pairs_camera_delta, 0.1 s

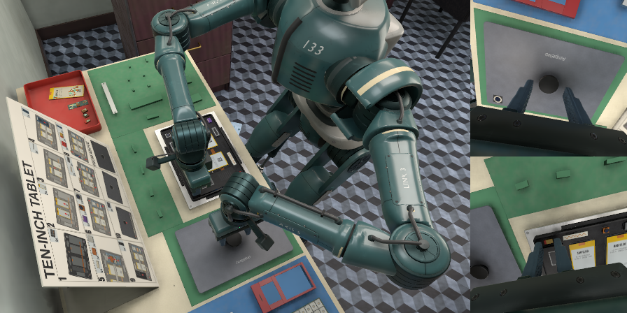R -104 75 909, -5 55 83, -44 -76 48, 21. L -1 181 838, -5 55 83, -90 34 -27, 54. Base. Camera 1693, 5 -55 -83

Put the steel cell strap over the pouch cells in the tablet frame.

R: position x=-2 y=-5 z=-3 rotation rx=+0.1 ry=+0.2 rz=+0.8 | base forward=+0 left=+0 turn_left=+0.0
